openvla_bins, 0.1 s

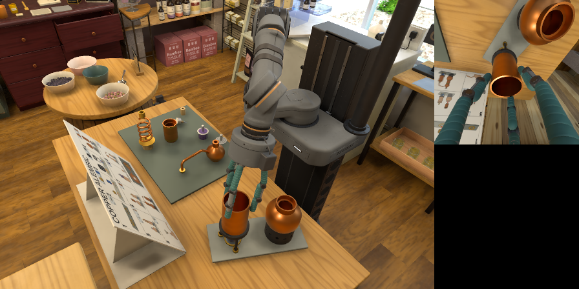R 49 153 762, -18 89 43, 98 15 10, 73. Base. Camera 1641, 1 -74 -67

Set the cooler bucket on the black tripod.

128 128 128 128 128 128 175 128 128 128
